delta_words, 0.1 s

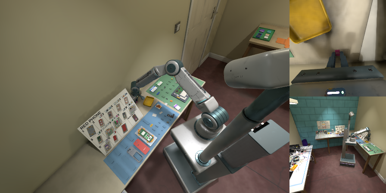R -166 974 717, -12 99 9, -61 0 -79, 14. Base. Camera 985, -7 79 62, 100 8 0

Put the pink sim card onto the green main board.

R right 1 up 12 tipaway 0 close 2 B500500500
